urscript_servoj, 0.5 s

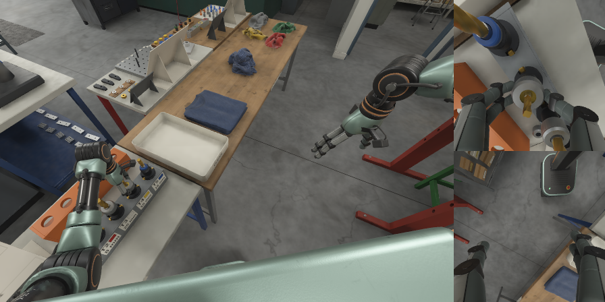R joints -17 116 122 -77 61 123, 394 -395 420, 0 0 -100, 0 100 0, 126, tips 0 -75 146, 12 74 147, -12 74 147. L joints 17 14 81 13 -98 18, 507 340 164, 0 1 -100, -94 -35 0, 40, tips 0 28 145, 12 -30 146, -12 -28 146. Torso joints 924. Base. Camera 125 -11 875, 56 -9 -82, -16 -99 0
servoj([-0.3048, 2.0327, 2.1359, -1.3420, 1.0681, 2.1490]) # right
rq_move(0) # right
set_thumb([0.000, -0.075, 0.146]) # right
set_index([0.012, 0.074, 0.147]) # right
set_middle([-0.012, 0.074, 0.147]) # right
servoj([0.2922, 0.2516, 1.4113, 0.2338, -1.7057, 0.3153]) # left
rq_move(173) # left
set_thumb([0.000, 0.028, 0.145]) # left
set_index([0.012, -0.030, 0.146]) # left
set_middle([-0.012, -0.028, 0.146]) # left
set_torso([0.924])
set_base([0.000, 0.000, 0.0000])

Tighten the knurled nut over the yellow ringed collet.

servoj([-0.2985, 2.0201, 2.1376, -1.3502, 1.0785, 2.1506]) # right
servoj([0.2944, 0.2497, 1.4094, 0.2365, -1.7083, -0.8109]) # left
rq_move(203) # left
set_thumb([0.000, 0.001, 0.135]) # left
set_index([0.012, -0.006, 0.139]) # left
set_middle([-0.012, -0.006, 0.139]) # left
set_base([0.000, 0.000, 0.0001])
